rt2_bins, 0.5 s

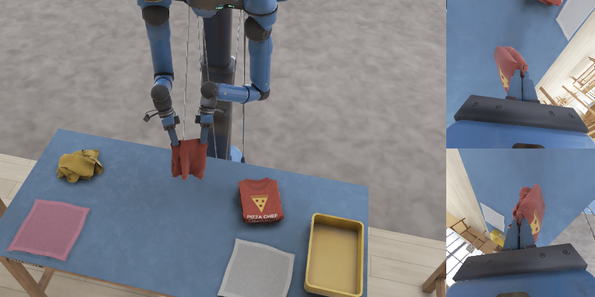R 418 -61 265, 41 36 -84, -80 -30 -52, 7. L 381 56 265, 54 1 -84, 80 29 52, 6. Base. Camera 1570 403 1691, -63 -14 -77, -23 97 1

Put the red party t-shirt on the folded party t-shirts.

0 128 128 128 128 128 128 244 128 128 128 128 128 128 255 116 207 127
